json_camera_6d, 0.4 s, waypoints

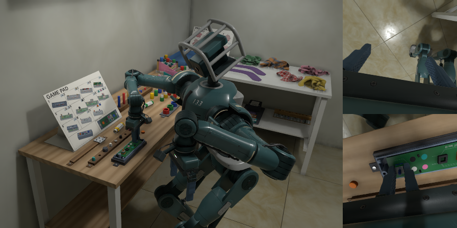R -177 123 1520, -4 89 45, -41 39 -82, 17. L 30 212 930, -5 90 44, -37 -43 82, 110. Base. Camera 838, 5 -90 -44
{"right": {"position": [-0.177, 0.123, 1.520], "rotation": [0.910, 0.220, -0.351, -0.412, 0.392, -0.822], "gripper": 0.017}, "left": {"position": [0.030, 0.212, 0.930], "rotation": [-0.927, 0.127, -0.352, -0.371, -0.427, 0.825], "gripper": 0.110}, "base": [0.000, 0.000, 0.000]}

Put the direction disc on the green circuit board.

{"right": {"position": [-0.176, 0.121, 1.519], "rotation": [0.910, 0.219, -0.352, -0.412, 0.392, -0.823], "gripper": 0.030}, "left": {"position": [0.030, 0.213, 0.931], "rotation": [-0.927, 0.127, -0.352, -0.371, -0.427, 0.825], "gripper": 0.110}, "base": [0.000, 0.000, 0.000]}
